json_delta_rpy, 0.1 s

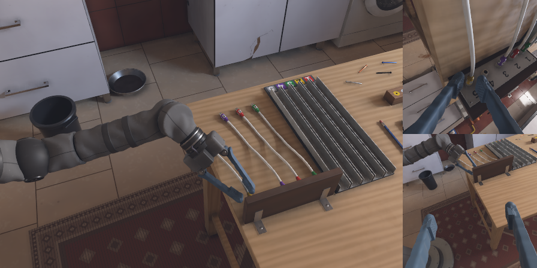R 536 -273 256, 28 79 -54, 94 -34 -1, 124. L 712 119 49, 42 -69 -59, 76 -9 64, 22. Camera 436 -269 813, 26 60 -76, 90 -43 -3

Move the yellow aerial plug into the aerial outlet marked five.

{"right": {"position": {"x": 0.0, "y": -0.1, "z": 0.0}}, "left": {"position": {"x": -9.0, "y": 13.9, "z": 12.5}, "rotation": {"roll": 0.3, "pitch": 0.0, "yaw": 0.4}}}
